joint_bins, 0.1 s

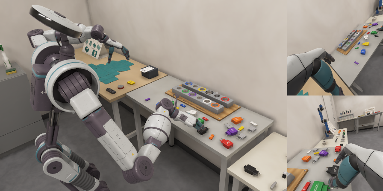R joints 36 34 -34 113 -17 -96 135, 705 -306 55, 69 2 -72, 3 -100 0, 37, tips 21 19 154, 21 97 155, 9 55 92. L joints 67 95 -42 131 79 -58 28, 535 397 325, 0 0 -100, -97 26 0, 119, tips 22 14 152, 30 -130 154, 6 -130 154. Torso joints 497. Base. Camera -148 -1252 1008, 40 77 -50, 86 -51 -9

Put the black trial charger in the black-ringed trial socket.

127 128 128 128 126 128 130 80 128 128 128 128 128 128 128 128 128 128 128 128 128 128 128 128 255 128 128 128 128 128 128 128 128 128 128 128 128 128
